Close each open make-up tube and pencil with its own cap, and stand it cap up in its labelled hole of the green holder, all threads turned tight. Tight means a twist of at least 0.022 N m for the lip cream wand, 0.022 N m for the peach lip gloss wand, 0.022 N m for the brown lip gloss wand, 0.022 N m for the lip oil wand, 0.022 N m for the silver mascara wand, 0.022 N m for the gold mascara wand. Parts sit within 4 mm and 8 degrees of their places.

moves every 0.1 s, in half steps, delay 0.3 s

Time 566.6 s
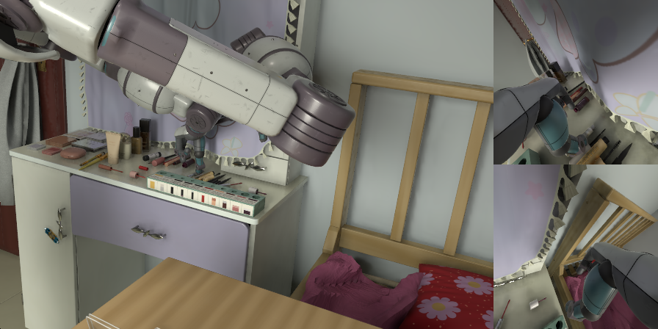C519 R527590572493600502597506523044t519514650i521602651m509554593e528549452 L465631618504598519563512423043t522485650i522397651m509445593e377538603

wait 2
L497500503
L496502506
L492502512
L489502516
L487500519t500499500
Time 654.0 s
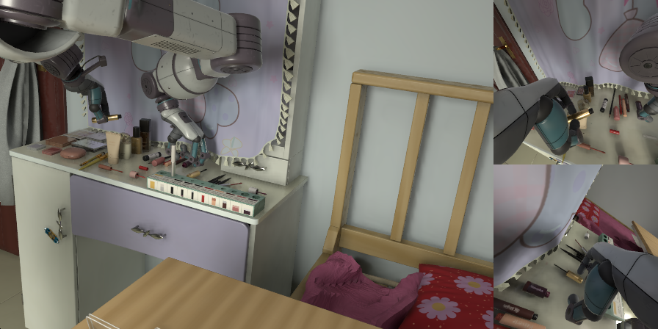C519 R463627612492600505584509446029t523523636i524591636m509554593e494528532 L400601616533594505513500401003t524459632i527427635m509444579e279514608

R513500490497506493500t500501500
R511504491497504493500i500498500
R509506491496502495500t500501500
R508506494497502497500t500499500i500499500
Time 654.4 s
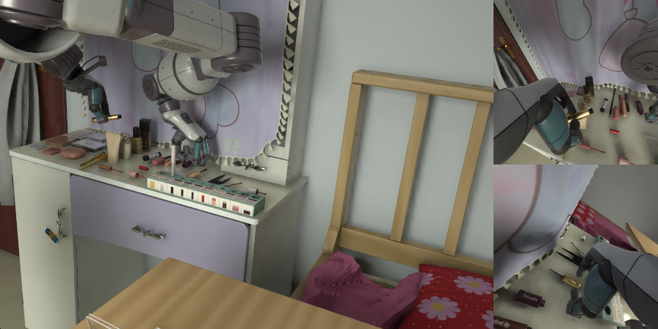C519 R465627609496600502583505444016t524532633i526583635m509554593e494528533 L400601616533594505513500401003t524459632i527427635m509444579e280514608

R505508496t501503499i501496499m500500498
R502510499t500501500i500499500m499500500
R500512500t500502500i500501500m500500501
R500508500
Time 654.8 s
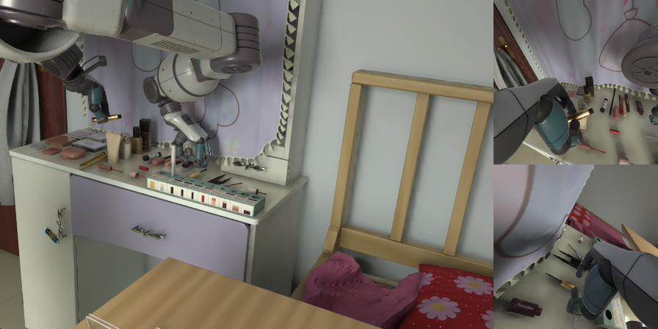C519 R468628607500600500581500441013t524534633i526581635m509554593e494528533 L400601616533594505513500401003t524459632i527427635m509444579e279514608

R500506500
R500504500
hold
hold
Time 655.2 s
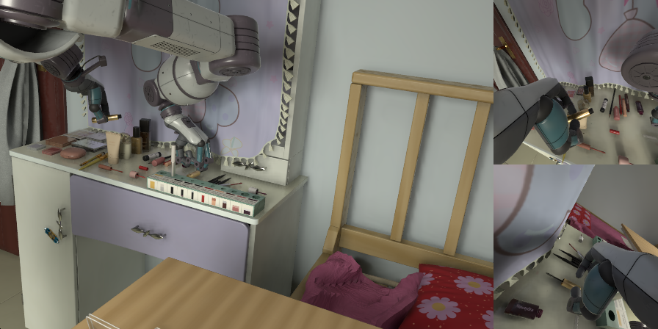C519 R468630607500600500581500441012t524535633i526580635m509554593e493530533 L400601616533594505513500401003t524459632i527427635m509444579e279514608

hold
R500502500
R500504500499502498500
R500508500
R498510501
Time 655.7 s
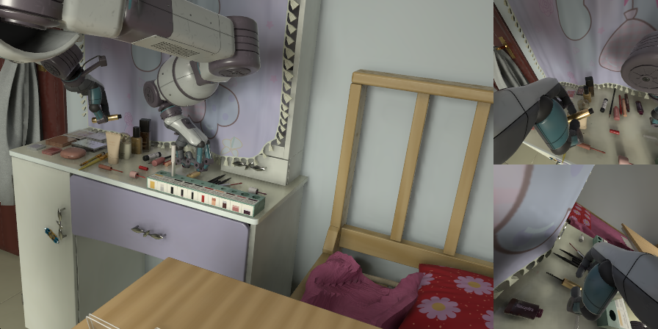C519 R468631607500600500581500441012t524535633i526581635m509554593e493530533 L400601616533594505513500401003t524459632i527427635m509444579e279514608

R500512500
R500512500
R502512499
R500512500
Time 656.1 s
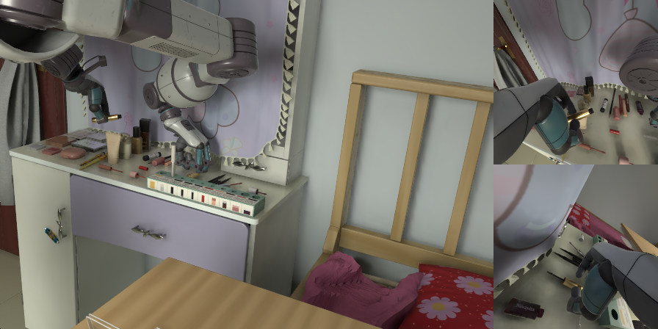C519 R468632607501600499580499440012t524535633i526581635m509554593e492531533 L400601616533594505513500401003t524459632i527427635m509444579e280514608

R500514500
R500512500
R500510500e498498501
R500506500
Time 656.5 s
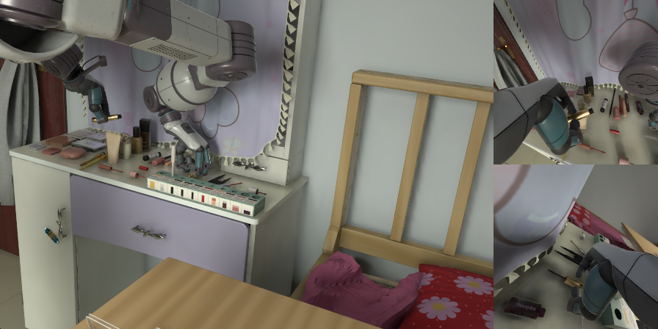C519 R468635607501600499580499440012t524535633i526581635m509554593e492533534 L400601616533594505513500401003t524459632i527427635m509444579e280514608

R500506500
hold
R500504500
hold
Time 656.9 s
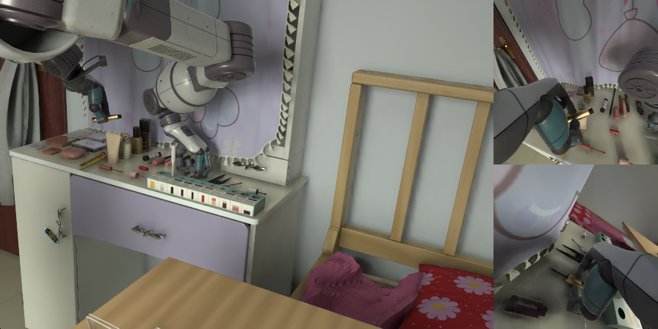C519 R468636607501600499580499440012t524535633i526581635m509554593e491533534 L400601616533594505513500401003t524459632i527427635m509444579e279514608

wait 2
Rt500503500i500497500
Rt500504500i500495500
hold
Rt500503500i501495500
Ri501495500
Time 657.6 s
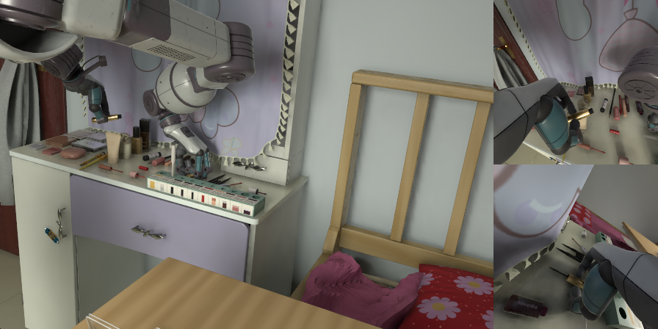C519 R468637607501600499580499440011t524536633i526580635m509554593e491534534 L400601616533594505513500401003t524459632i527427635m509444579e279514608

Rt500502500
Rt500499499i500499499m500500499
R500502500t500503498i500497498m500500497
Rt501506497i501495497m500499496
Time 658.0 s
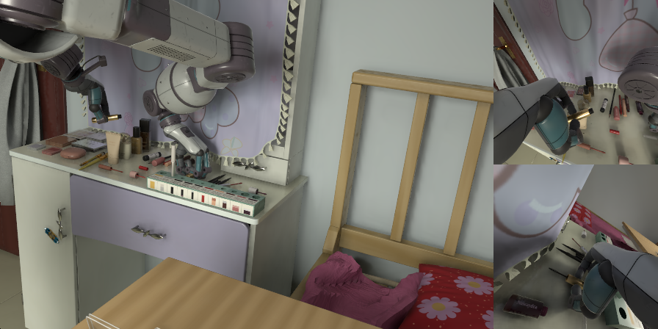C519 R468637607501600499580499440004t524539633i527574635m509554593e491534534 L400601616533594505513500401003t524459632i527427635m509444579e279514608

R500502500t501507497i501494497m500499496
R500502500t501508497i501493497m500500496
R500504500m500500496
Ri501493498m500500496
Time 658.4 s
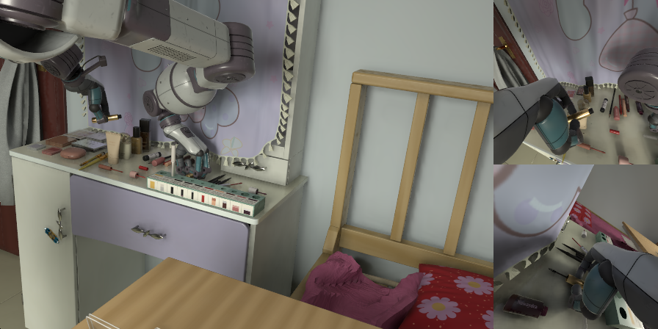C519 R468637607501600499580499440003t524540632i527573634m509554591e490534534 L400601616533594505513500401003t524459632i527427635m509444579e279514608

R500504500m500500496
Rm500500496
hold
Rm500500497
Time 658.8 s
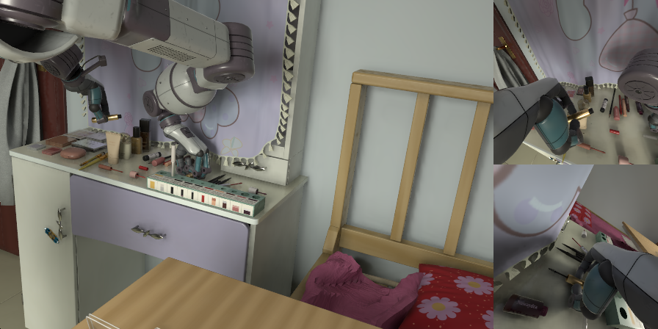C519 R468637607501600499580499440002t524541632i527572634m509554585e490534534 L400601616533594505513500401003t524459632i527427635m509444579e279514608

L500500500
Rm500501498
R500502500 L500498500
R500496500501498502500m500502498 L508488499501504497500
R501482497499496503500 L520474496502510495500
R504454489495492504500 L537450490504520494500
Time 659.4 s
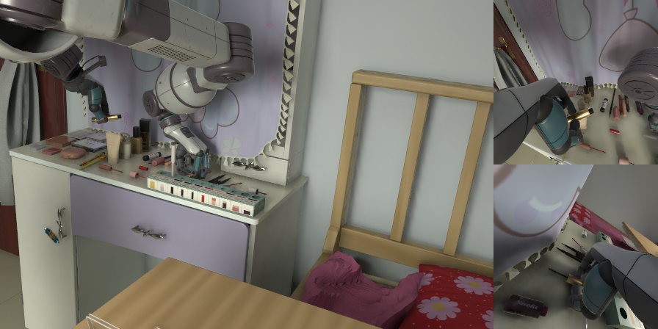C519 R468637607501600500580499440002t524541632i527572634m509554580e490534534 L400601616533594505513500401003t524459632i527427635m509444579e279514608

R504428481491488509500e535452485 L554432483505528491500e501470502
R506414469488482512500e546440475 L567426479508536488500e503468503
R507412462484476518500e550438469 L573434476509538485500e506476504
R507418456481472522500e552444464 L573448476510538483500e509488505
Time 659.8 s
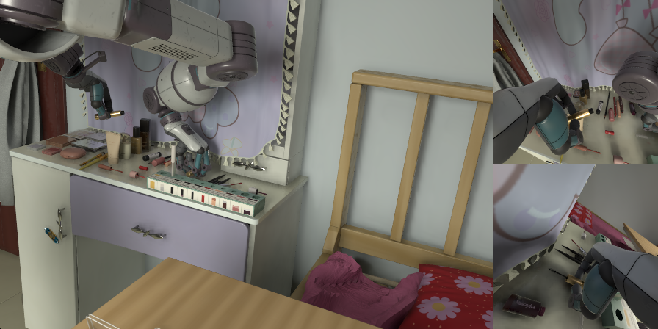C519 R468634606500600498582499443003t524541632i527572635m509556578e493532533 L404597615536593503506501400003t524459632i527427635m509444579e279513608

R507420457481470522500e546430466 L574460478512538482500
R507426456482470523500e541422469 L574476478512538482500
R509428457483472525500e538428463 L576488479513538481500
R507436456484472527500 L575508478513538481500
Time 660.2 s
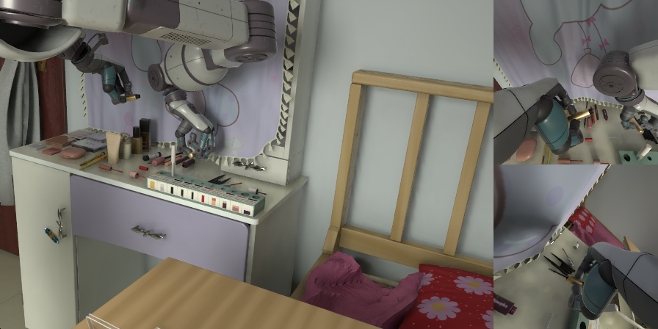C519 R469616599490599488590503456003t524541632i527572635m509556578e502520527 L419583610544590499482508402003t524459632i527427635m509444579e281507609

R508440455485472526500 L575522478513536481500
R508444455485472526500 L575540478515536480500
R509448457486474528500 L575552478516534477500e537572505
R507454457487474530500 L569564478514532478500e539584500
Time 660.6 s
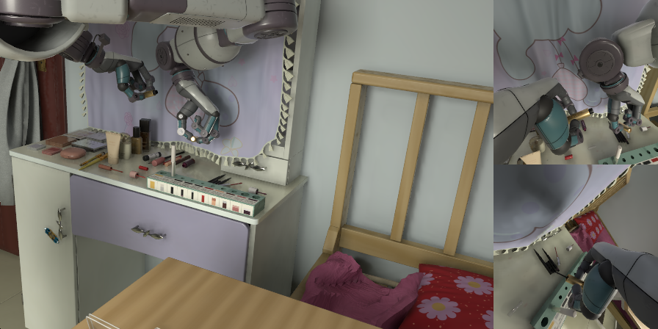C519 R470604590480595476595513471003t524541632i527572635m509556578e511506519 L432579606552585495461518410003t524459632i527427635m509444579e286509611

R507458457490474531500e532482449 L564568481513528481500e534590494
R507462457490476531500 L546556486511520486500e526580489
R507466457490476531500 L530540489509514490500e515558489
R504476459490478531500 L513524494
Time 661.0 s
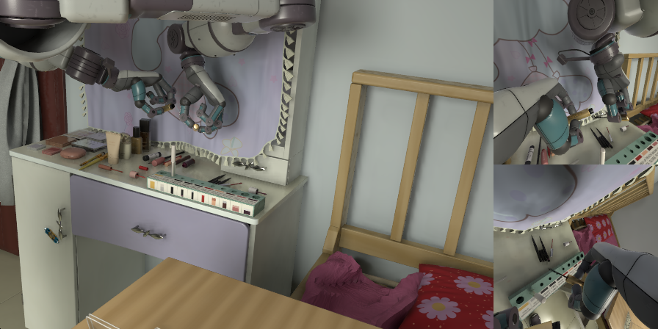C519 R471592581469587462595528488003t524541632i527572635m509556578e519502509 L447587602561579490444533424003t524459632i527427635m509444579e294522612

R501480469493480529500 Lt502493497
R497492484495486524500 L500502500499500498500
R494500496496490519500
R492504506
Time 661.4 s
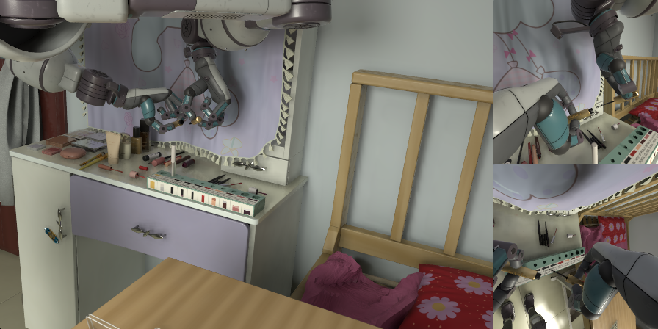C519 R472584571458575449587550503003t524541632i527572635m509556578e524500499 L456597599566574486437543435003t524459632i527427635m509444579e298533611

R494506507
R496504506500500500500
hold
hold
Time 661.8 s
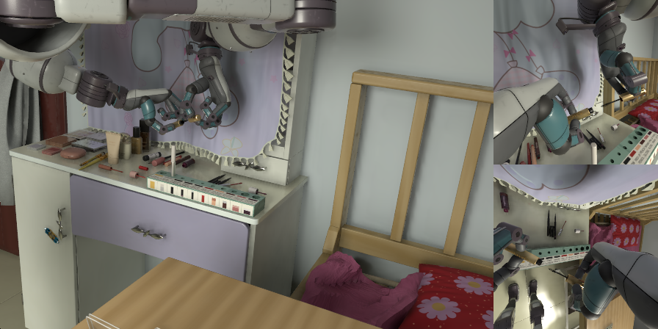C519 R471583568453567443579561507003t524541632i527572635m509556578e526502497 L456597599566574486438544435003t525459632i527427635m509444579e297534611

hold
R501498502
R500498504497500499500
R498498510495502498500
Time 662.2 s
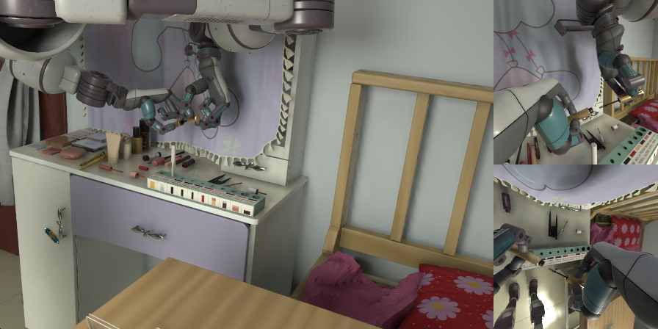C519 R470583569453567443579561507003t524541632i527572635m509556578e525503498 L456597599566574486438544435003t525459632i527427635m509444579e297534611

R495502513494502496500
R495502513494502496500
R495504509
R498502505
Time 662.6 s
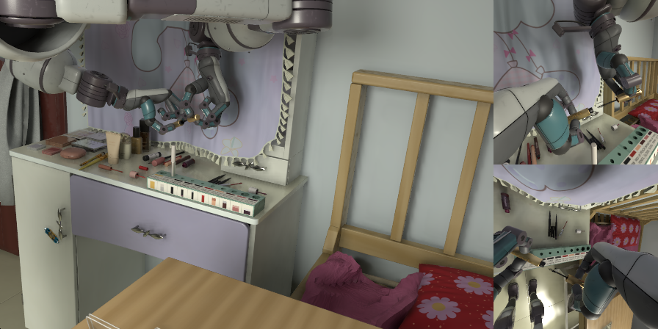C519 R470583570453567442579561506003t524541632i527572635m509556578e524503499 L456597599566574486438544435003t525459632i527427635m509444579e297534611

hold
hold
Rt501507498i501493496
hold
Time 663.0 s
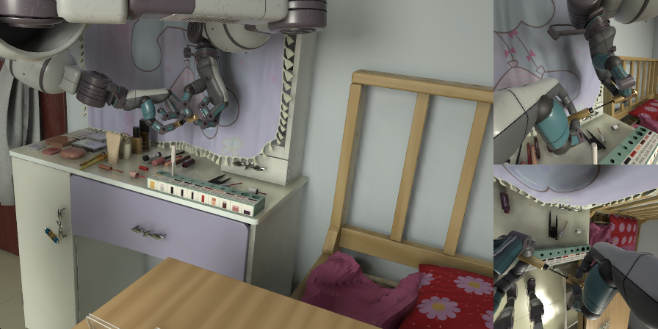C519 R469583572454566441580560504003t524541632i527572635m509556578e522503503 L456597599566574486438544435003t525459632i527427635m509444579e297534611

hold
R499502503
R498504505
R497504508500498500500
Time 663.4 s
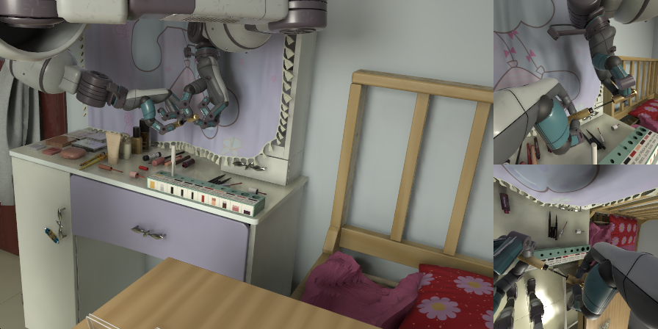C519 R469583572454566441580560504003t524540633i527572635m509556578e522503503 L456597599566574486438544435003t525459632i527427635m509444579e297534611

R495504509
R493504510
R493506510
R493506510
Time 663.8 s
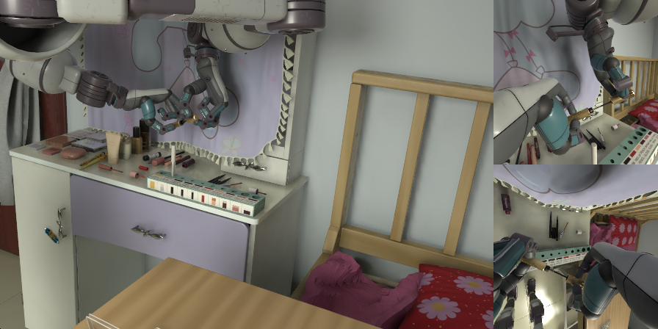C519 R469584573454566441580560504003t524540633i527572635m509556578e522503503 L456597599566574486438544435003t525459632i527427635m509444579e297534611

R495506509
R495506509
R496504511
R493504510
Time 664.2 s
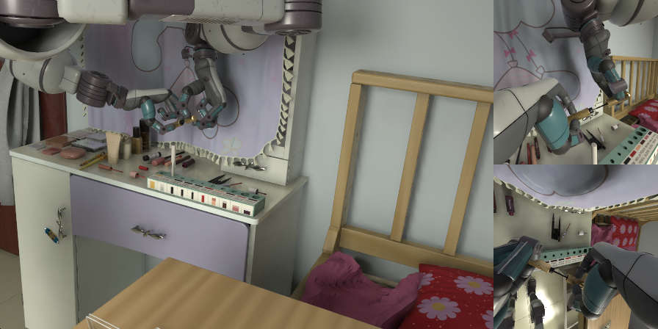C519 R468585575454566441580560505003t524540633i527572635m509556578e521504506 L456597599566574486438544435003t525459632i527427635m509444579e297534611

R493504510
R493506510
R494506511e493498510
R494506511e493496510
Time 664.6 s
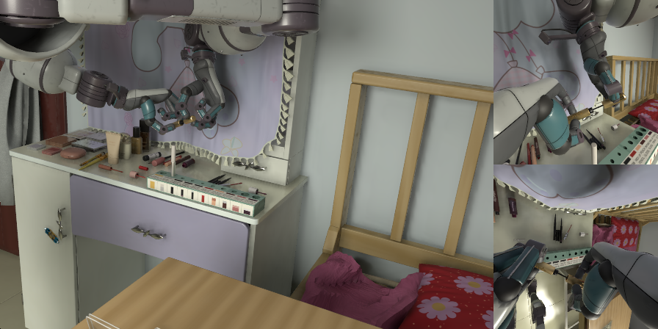C519 R467586577454566441580560505003t524540633i527572635m509556578e520505507 L456597599566574486438544435003t525459632i527427635m509444579e297534611

R495504509
R495504509
R495504509
R493504510
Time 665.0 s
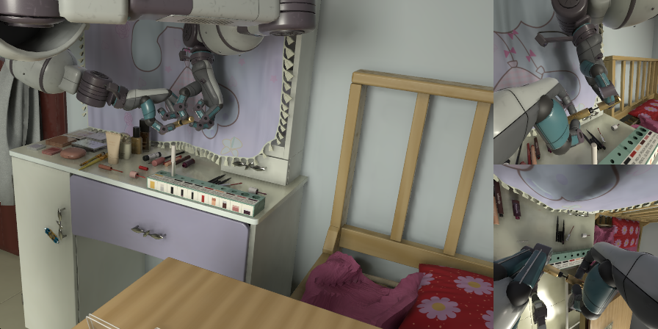C519 R465587579454566441580560505003t524540633i527572635m509556578e518505510 L456597599566574486438544435003t525459632i527427635m509444579e297534611

R494504507
hold
R501500502
hold
